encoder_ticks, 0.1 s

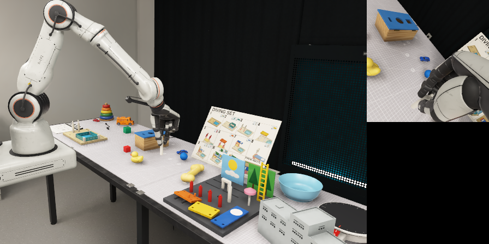R joints 36 16 118 46 45 -117, 547 -194 161, 2 0 -100, 91 41 1, 3, tips 22 55 177, 34 78 178, 9 81 178, -14 59 83, -31 59 75. Torso joints 518. Base. Camera -280 -1204 587, 67 70 -25, 73 -68 3
2456,2236,3396,2566,2562,721,3,22,55,177,34,78,178,9,81,178,-14,59,83,-31,59,75,518,0,0,2048

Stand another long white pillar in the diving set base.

2399,2211,3435,2581,2562,714,0,22,60,175,33,75,177,9,78,177,-14,59,83,-30,58,75,518,0,0,2048
